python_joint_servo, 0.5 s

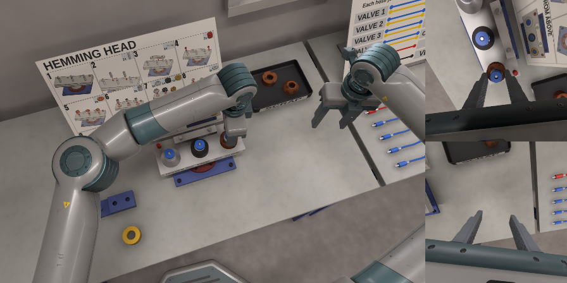R joints 114 72 -99 103 -80 102 -133, 519 -498 184, 0 0 -100, -27 -96 0, 66. L joints 99 -15 -85 65 97 -96 164, 563 -229 152, 0 0 -100, 99 -12 0, 41. Torso joints 642. Base. Camera 233 -95 959, 37 -9 -93, -24 -97 0
right.servo_j([1.997, 1.265, -1.726, 1.801, -1.388, 1.784, -2.322])
right.gripper.move(0.066)
left.servo_j([1.734, -0.258, -1.492, 1.131, 1.695, -1.667, 2.856])
left.gripper.move(0.041)
torso.move(0.642)
base.move(0.000, 0.000, 0.000)

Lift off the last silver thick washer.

right.servo_j([1.999, 1.264, -1.725, 1.800, -1.387, 1.787, -2.322])
left.servo_j([1.734, -0.262, -1.526, 1.132, 1.707, -1.645, 2.856])
left.gripper.move(0.038)
torso.move(0.641)
